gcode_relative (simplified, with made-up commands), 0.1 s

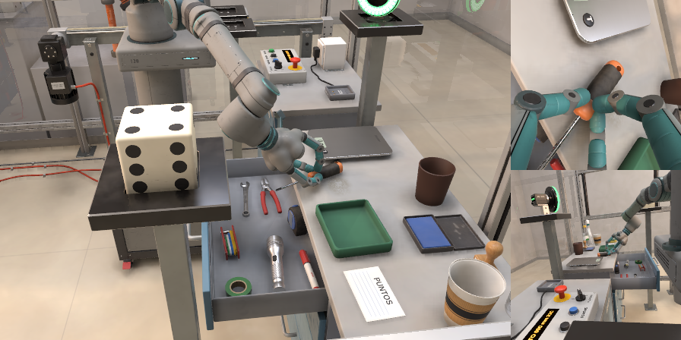R 674 455 174, -19 72 -67, 76 54 36, 10, tips 0 -19 176, 4 4 169, -16 12 176. Camera 1642 194 836, -83 9 -55, 11 99 -1

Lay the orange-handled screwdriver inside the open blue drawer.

G91 G1 X0.1 Y-4.6 Z0.9 A0.2 B-0.1 C0.8 S0.0
M100 (thumb) 0.0 1.1 -1.1
M100 (index) -1.0 -0.9 -1.0
